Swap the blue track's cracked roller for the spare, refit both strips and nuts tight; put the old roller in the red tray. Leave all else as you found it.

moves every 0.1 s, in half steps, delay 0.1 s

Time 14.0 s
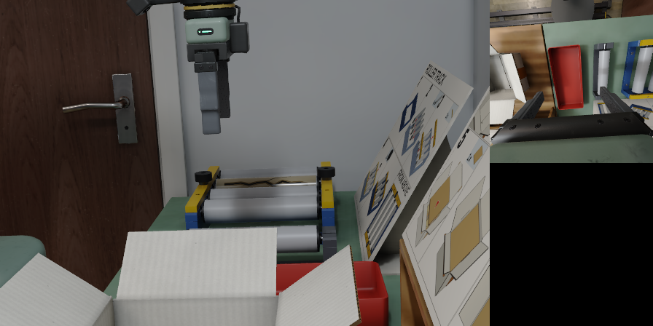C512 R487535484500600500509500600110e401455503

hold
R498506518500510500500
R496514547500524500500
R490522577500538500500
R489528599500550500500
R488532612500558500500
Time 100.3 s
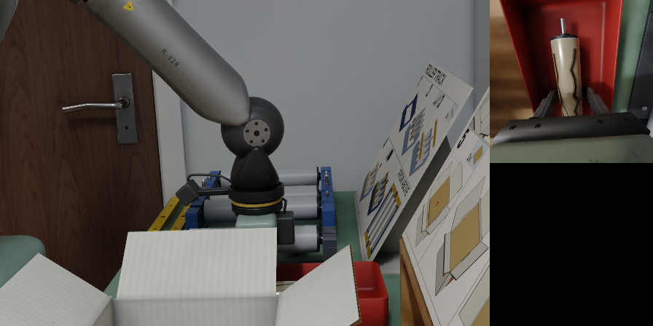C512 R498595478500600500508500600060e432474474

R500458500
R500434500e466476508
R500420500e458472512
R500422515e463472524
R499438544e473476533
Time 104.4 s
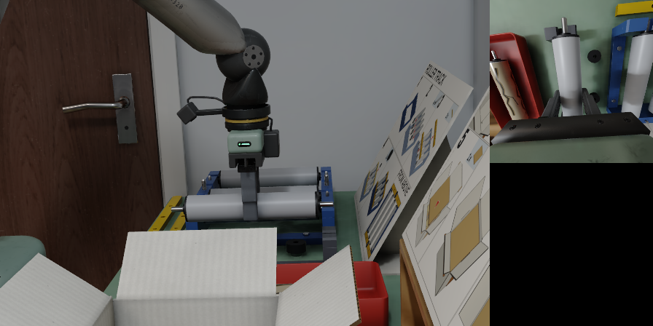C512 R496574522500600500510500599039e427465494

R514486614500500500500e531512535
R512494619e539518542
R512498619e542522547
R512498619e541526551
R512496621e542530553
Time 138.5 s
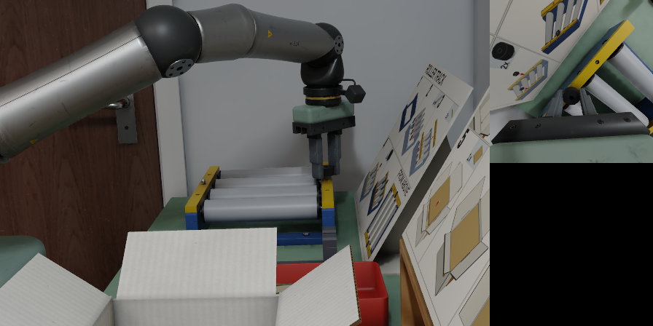C512 R531578583500600500414500449030e470510517

R501500498500616500500
R501500498500616500500
R501500498500616500500e493486510
R501500498500616500500
R500500500500616500500
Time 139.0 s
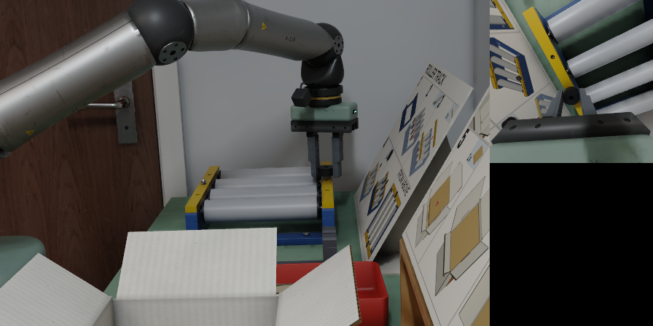C512 R531578583500600500416500554030e467506520

R498500499500616500500
R498500499500616500500e491488514
R498500499500616500500
R498500499500616500500
R498500499500616500500
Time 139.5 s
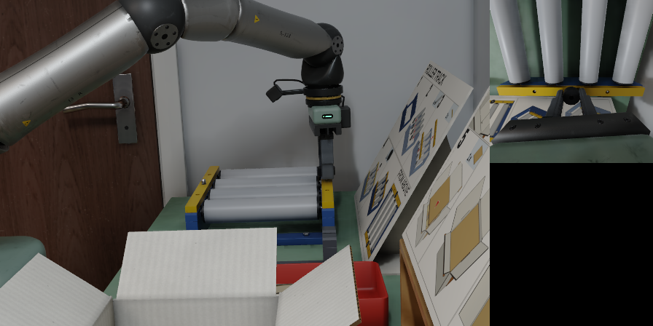C512 R531578583500600500512500599030e464502524

R498500499500616500500
R500500500500616500500e491490514
R500500500500616500500
R500500500500616500500
R500500500500616500500
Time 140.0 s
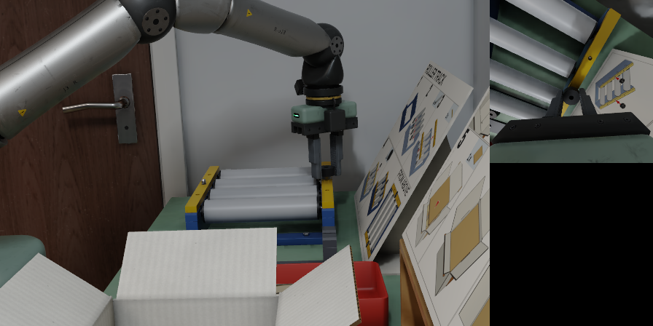C512 R531578583500600500595500532030e461498529

R500500500500616500500
R500500500500616500500e489494515
R500500500500588500500
R500500500500542500500
hold
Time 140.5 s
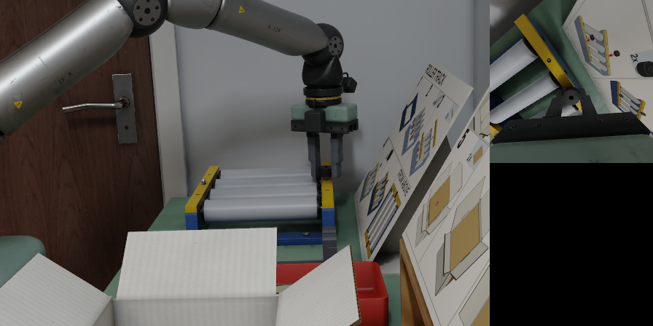C512 R531578583500600500581500442030e458496534

hold
R500500500500500500512
hold
hold
hold
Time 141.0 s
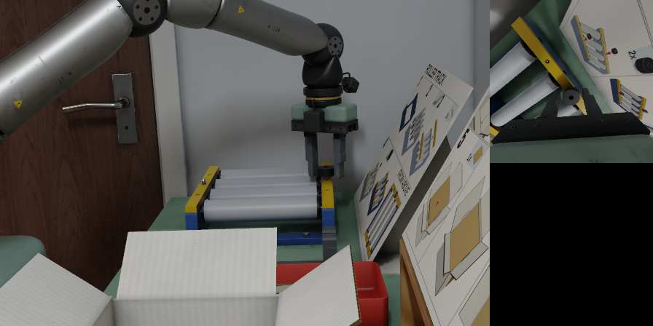C512 R531578583500600500580500440042e458496535

R500500500500490500500
R500500500500450500500
R500502500500406500500
R500500500500388500500
R500500500500384500500e514510475
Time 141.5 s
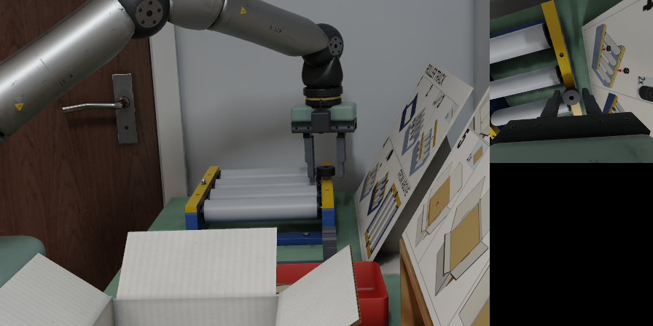C512 R531578583500600500599500485042e459497533

R500500500500384500500
R502500501500384500500
R499500502500384500500
R500500500500386500500
R501500498500384500500e515516478
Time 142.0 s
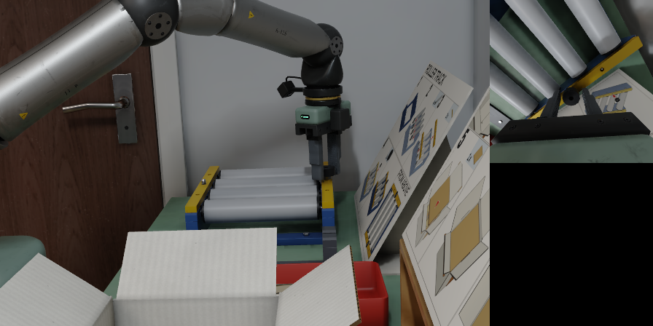C512 R531578583500600500557500582042e462499528

R500500500500384500500
R500500500500386500500
R500500500500384500500
R500502500499384502500
R500502500500384500500e514518483
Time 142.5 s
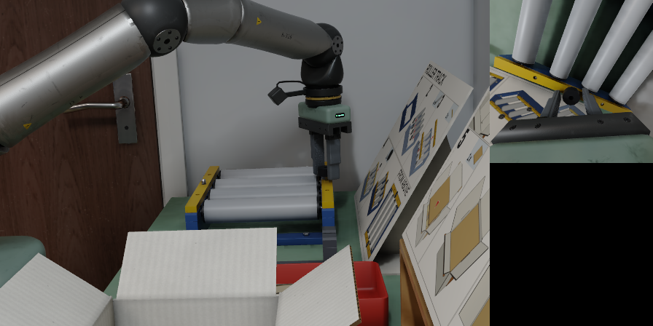C512 R531578583500600500451500587042e465503522

R500500500500384500500
R501500498500384500500
R499500502500384500500e511518487
R499500502500384500500
R501500498500386500500
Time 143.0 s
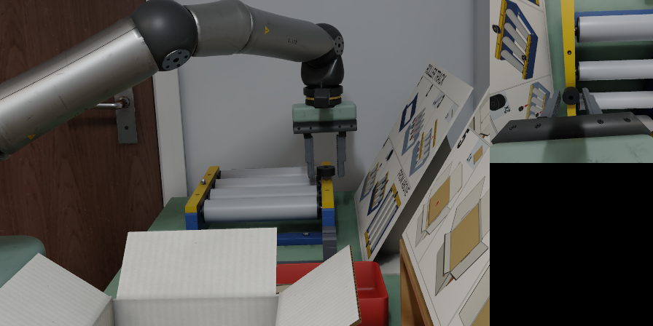C512 R531578583500600500400500494042e468508519

R500500500501386498500e509516486
R500500500501384498500
R500500500500384500500
R499500502500384500500
R500500500500392500460e509518492
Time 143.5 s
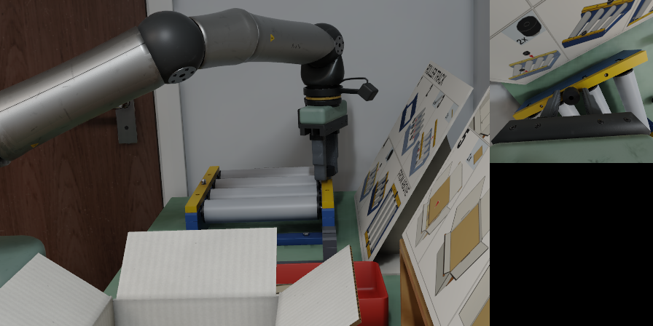C512 R531578583500600500461500408042e471512516

R501500498500434500460
R500502500500478500490
R500502500500496500490
R500502500500508500490
R500502500500550500500
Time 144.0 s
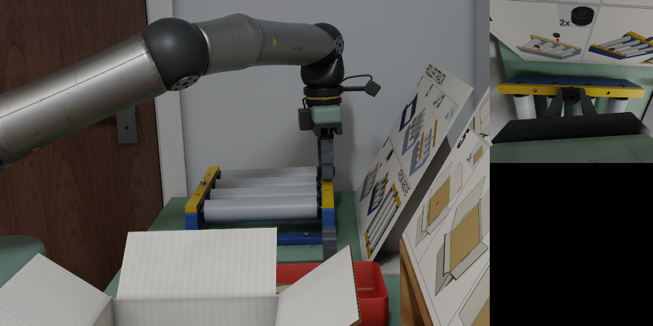C512 R531578583500600500501500400030e472514515

R500502500500594500500
R500502500500614500500e494488506
R500502500500616500500
R500502500500616500500
R500502500500616500500e493484510
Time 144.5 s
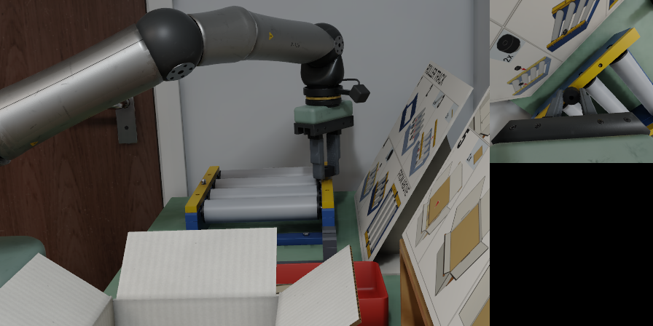C512 R531578583500600500420500439030e470511516

R500502500500616500500
R500502500500616500500
R500502500500616500500e492486512
R500502500500616500500
R500502500500616500500
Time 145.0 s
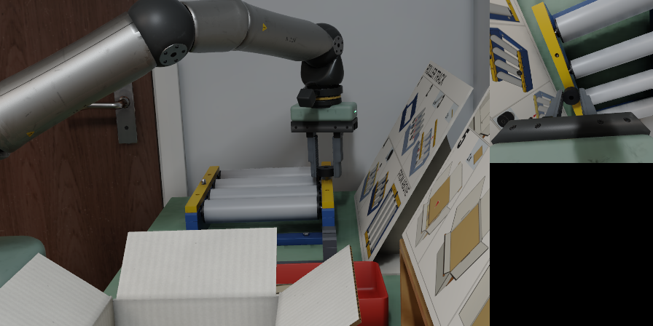C512 R531578583500600500411500545030e467506519

R500502500500616500500e492488512
R500502500500616500500
R500502500500616500500
R500502500500616500500
R500502500500614500500
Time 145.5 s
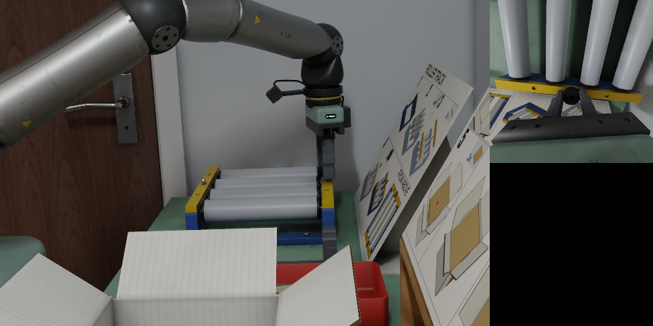C512 R531578583500600500502500600030e465502524

R500502500500616500500e491490514
R500502500500616500500
R500502500500616500500
R500502500500616500500
R500502500500616500500
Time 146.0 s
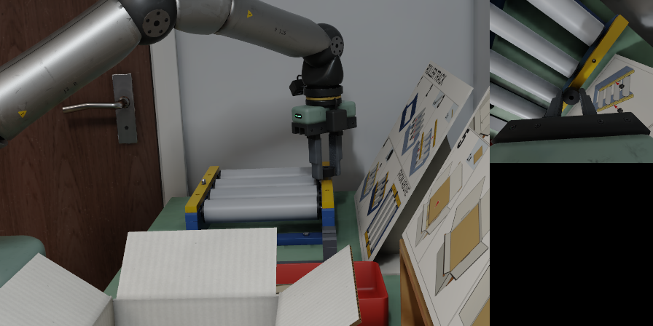C512 R531578583500600500590500543030e461499529

R500502500500616500500e491492516
R500502500500616500500
R500502500500608500500
R500502500500566500500
R500502500500522500500
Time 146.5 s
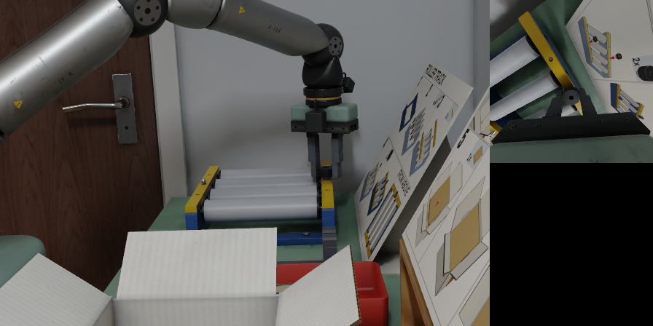C512 R531578583500600500583500444030e458496534

hold
hold
R500502500500500500512
hold
hold
hold
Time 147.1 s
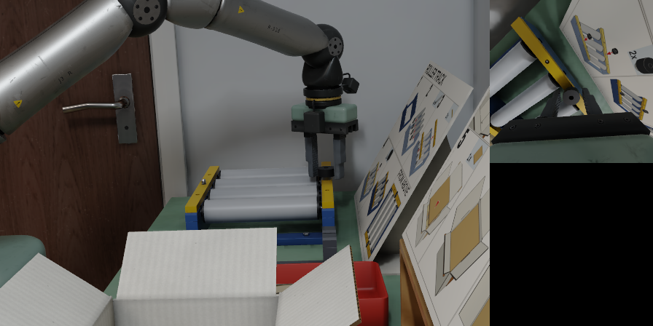C512 R531578583500600500580500440042e458496535

R500500500500472500500
R500500500500426500500
R500500500500394500500e514508477
R500498500500384500500
R501498498500384500500
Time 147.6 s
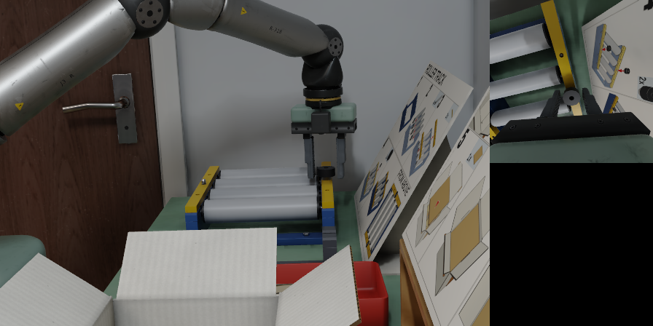C512 R531578583500600500599500485042e459497532

R500500500500384500500
R500502500500384500500e514514477
R499502502500384500500
R500500500500384500500
R500500500500384500500
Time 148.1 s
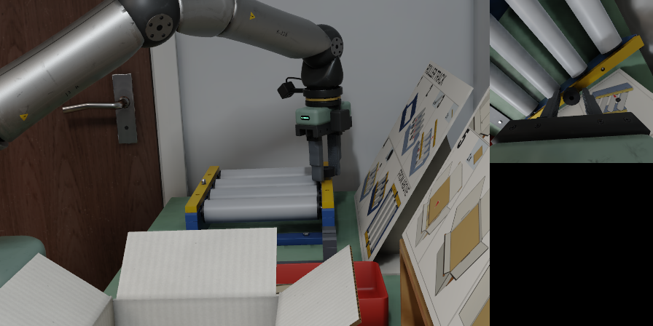C512 R531578583500600500557500582042e463500526

R500500500500386500500
R500500500500386500500e514518481
R500500500500384500500
R501502498500384500500
R500500500498384499500
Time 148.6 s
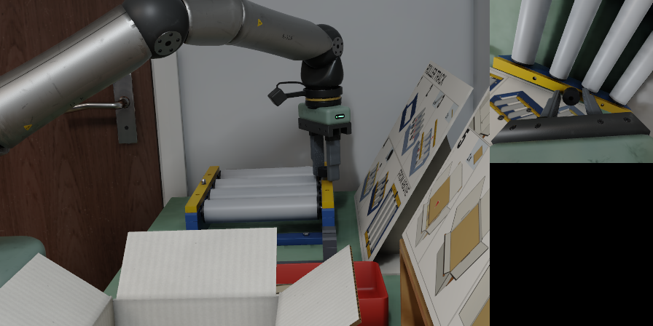C512 R531578583500600500451500587042e466504522

R500500500498384499500e513520485
R500500500500384500500
R500500500500384500500
R500500500500384500500
R500500500500384500500
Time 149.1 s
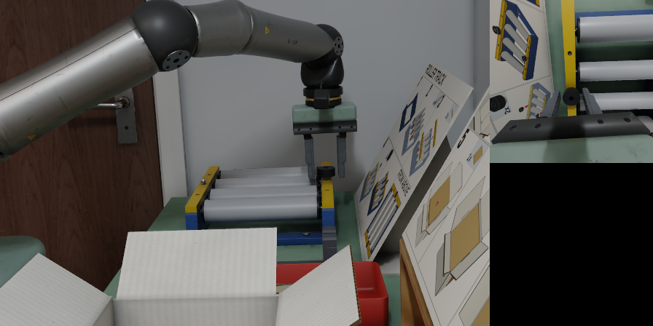C512 R531578583500600500400500494042e469508518

R500502500500386500500e510520488
R500500500500384500500
R501500498500384500500
R499500502500384500500e509518492
R499500502500412500460
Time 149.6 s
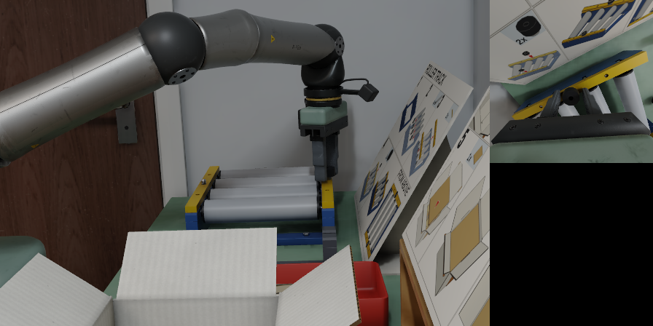C512 R531578582500600500461500408042e471513515

R502502501500458500460
R500500500500490500469
hold
R500500500500528500500
R500500500500574500500
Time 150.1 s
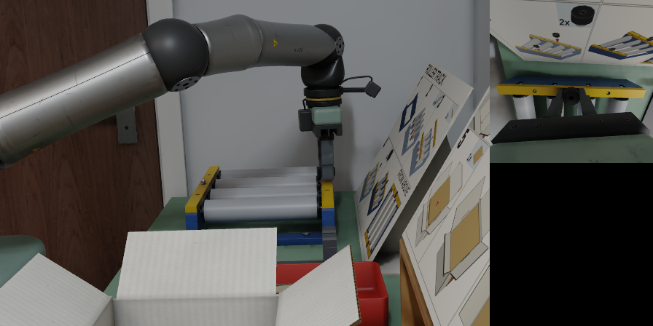C512 R531578583500600500501500400030e472515515

R500500500500606500500e494488505
R500500500500616500500
R500500500500616500500
R500500500500616500500
R500500500500616500500e493486508
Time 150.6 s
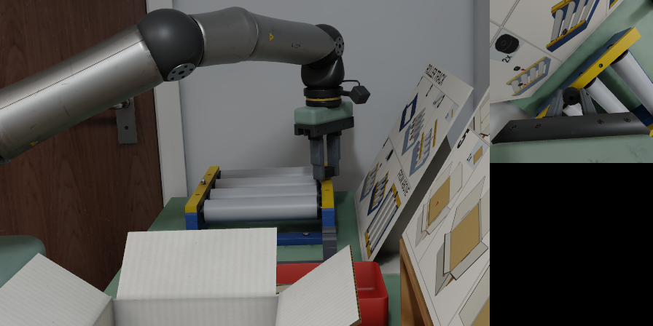C512 R531578583500600500420500439030e470511517

R500500500500616500500
R500500500500616500500
R500500500500616500500e492486512
R500500500500616500500
R500500500500616500500
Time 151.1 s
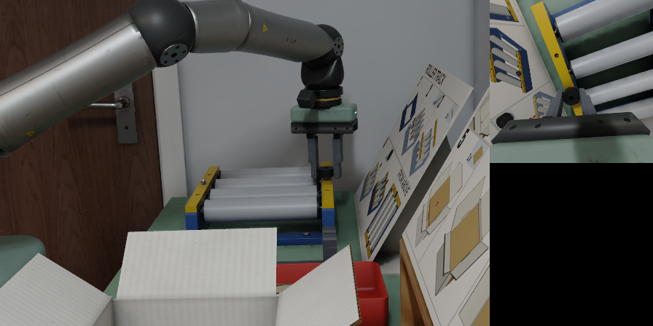C512 R531578583500600500411500545030e468506519

R500500500500616500500
R500500500500616500500e491488514
R500500500500616500500
R500500500500616500500
R500500500500616500500
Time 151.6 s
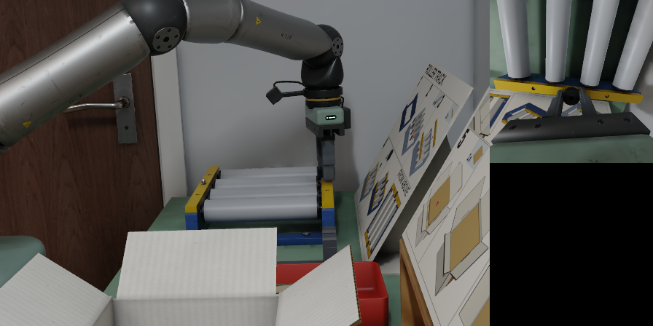C512 R531578583500600500501500600030e464502524

R500500500500616500500
R500500500500616500500e491492514
R500500500500616500500
R500500500500610500500
R500500500500600500500
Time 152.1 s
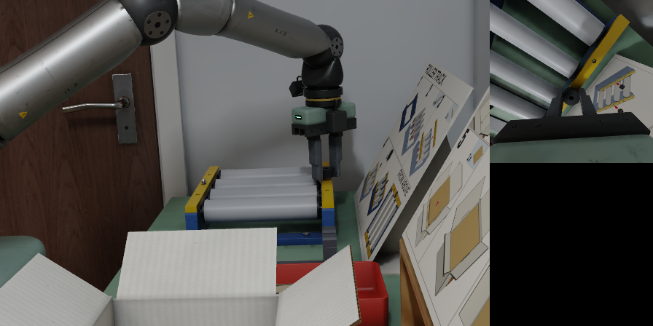C512 R531578583500600500590500543030e461499529

R500500500500590500500
R500500500500578500500
R500500500500566500500
R500500500500556500500e497498503
R500500500500546500500
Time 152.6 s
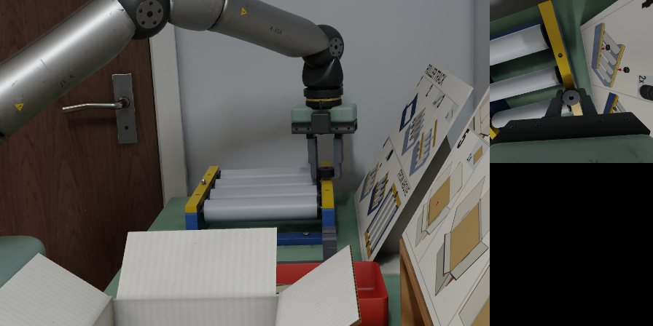C512 R531578583500600500594500467031e459497534

R501500498500538500500
R500500500500528500500
R500500500500516500500
hold
hold
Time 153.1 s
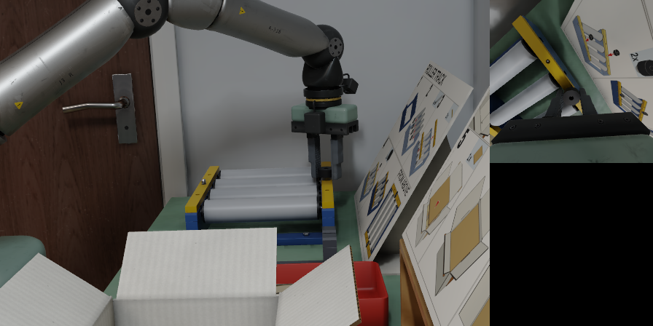C512 R531578583500600500581500442030e458497534

R500500500500502500515
hold
hold
hold
R500494500
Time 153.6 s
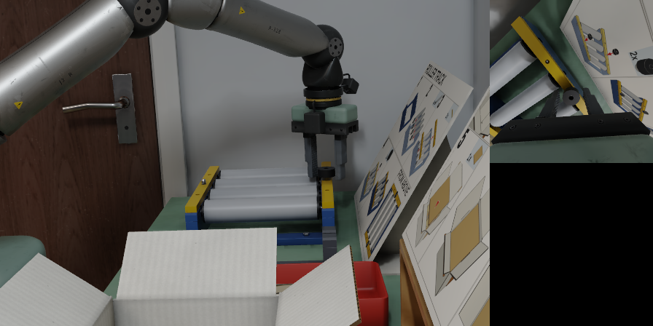C512 R531578583500600500581500441045e458497534

R500468500
R497442497500494500500
R479438481500464500500
R460450462500432500500
R449470450500410500500
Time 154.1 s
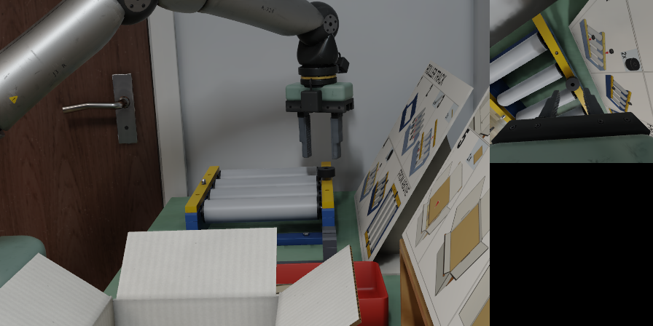C512 R528567580500600500591500457045e455491532

R442492446500396500500e467448431
R440504443500392500500e468454429
R438506443499392502500e466458435
R438506445499392502500e467464439
R438506443500392500500e465468439
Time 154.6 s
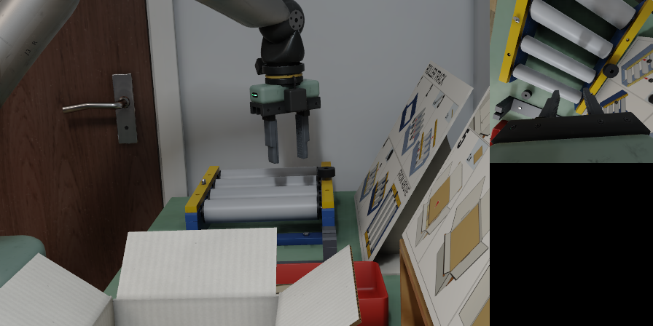C512 R511566565500600500585500553045e445477514

R440506443500392500500e462472440
R440508443499392502500e461476444
R440508443497392501500e461478446
R438508443499392502500e459480445
R438514443499392502500e461484446
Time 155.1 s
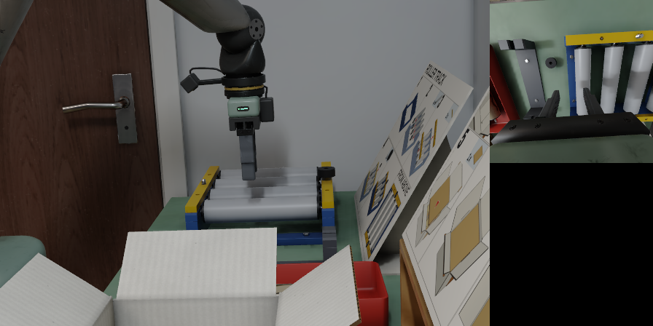C512 R495568549500600500497500600045e434469498

R444524446500398500500e466490447
R456546459500422500500
R472566474499450502500
R488570490499476502500
R497560497500492500500
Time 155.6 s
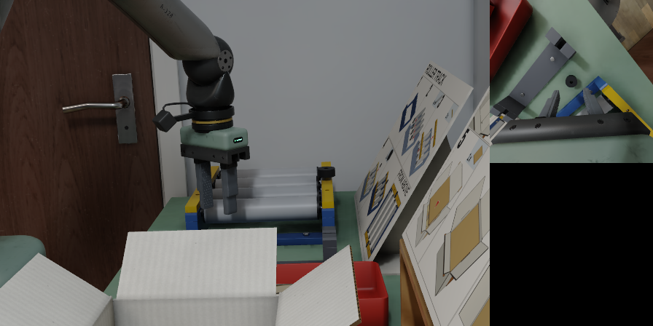C512 R483580537500600500431500572045e430468486

R498536499
R500512500
hold
hold
R500518500
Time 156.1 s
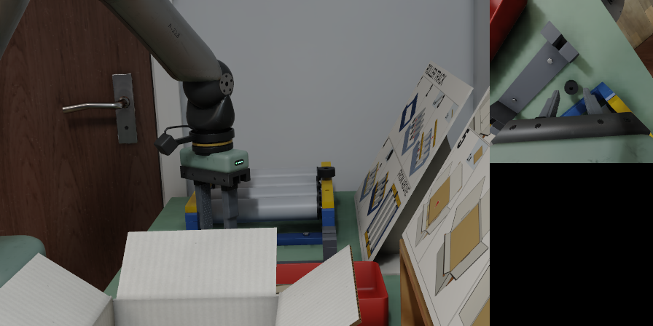C512 R483586537500600500430500571045e434471486

R500538500
R500540500
R498532499
R500524500e515514499
R500516500e511510497
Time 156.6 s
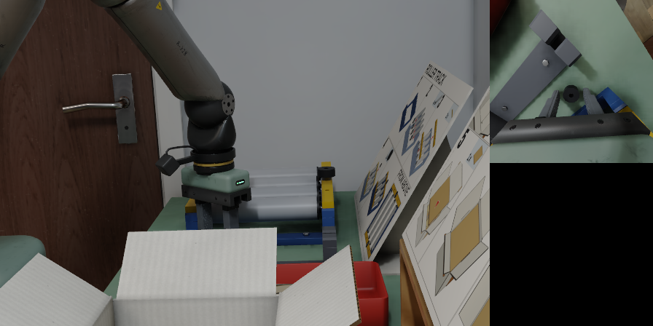C512 R483595537500600500430500571045e439474487

R500506500e504504499
hold
hold
R500500500500500500460
R500500500500500500460
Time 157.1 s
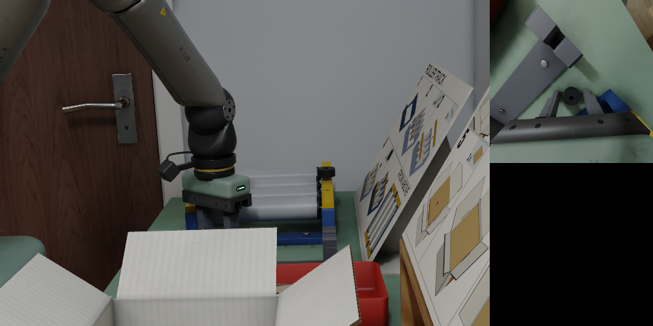C512 R483596537500600500430500571045e441476486

R500500500500500500460
R500500500500500500490
R500500500500500500490
R500500500500500500490
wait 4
R500470500
R500440500
R498422499
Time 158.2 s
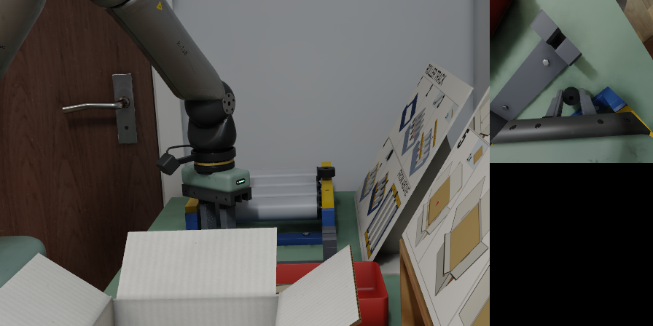C512 R483592537500600500430500571030e439474486

R501416503500496500500
R500416515500478500500e463478492
R495428530499456502500e482492490
R493454548499428502500e511508491
R490474564500406500500e536524493
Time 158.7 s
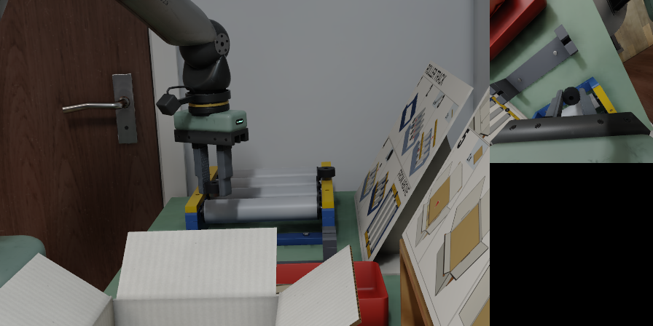C512 R482571542500600500415500552030e428467485

R492488571500400500500e550534495
R490494570500398500500e557540499
R490494570500398500500e559542506
R490494570500398500500e559544512
R490496570500398500500e559546519
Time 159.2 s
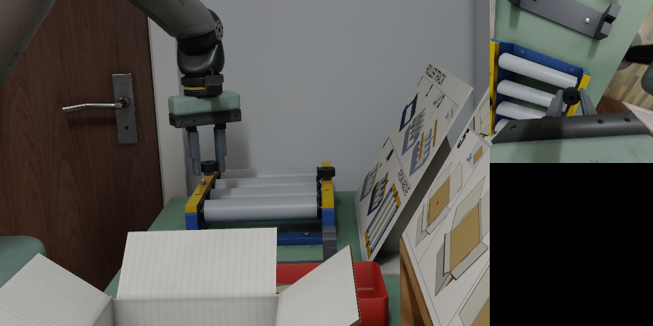C512 R479567561500600500409500459030e441476484

R491496568502398501500
R491496568502398501500
R490498570500398500500
R491508568501400498500e551552545
R490518564501408498500e547554542
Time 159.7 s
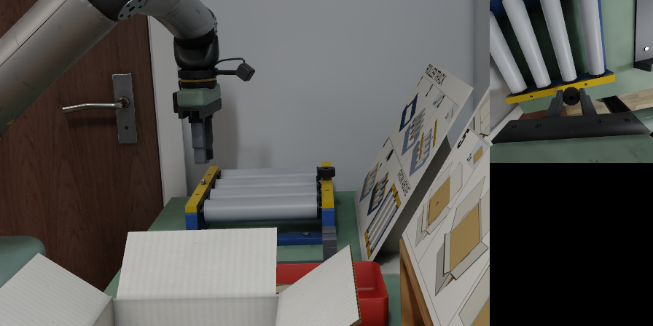C512 R476566581500600500485500401030e456489493

R493534542500436500500
R495544522502468501500
R499530508502488501500
R499510502
hold
